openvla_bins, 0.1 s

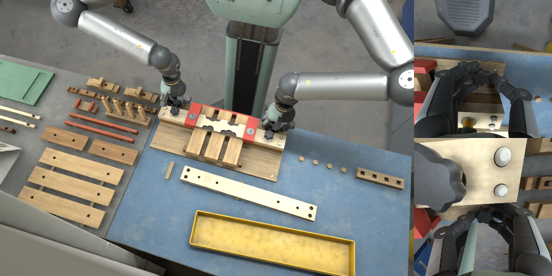R -117 -138 1232, 4 44 90, -96 -25 16, 31, tips 0 -23 145, 23 19 146, 0 26 147, -23 17 146. L 257 -40 1168, 3 45 89, 96 25 -16, 31, tips 0 23 145, 23 -16 145, 0 -26 147, -23 -15 146. Base. Camera 1064, -3 -44 -90

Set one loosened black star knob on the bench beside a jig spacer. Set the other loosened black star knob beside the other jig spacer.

128 128 128 128 128 128 68 128 127 128 128 129 128 128 129 128 128 129 128 128 128 128 128 128 128 66 128 129 128 128 128 128 128 128 128 128 128 128 128 128 128
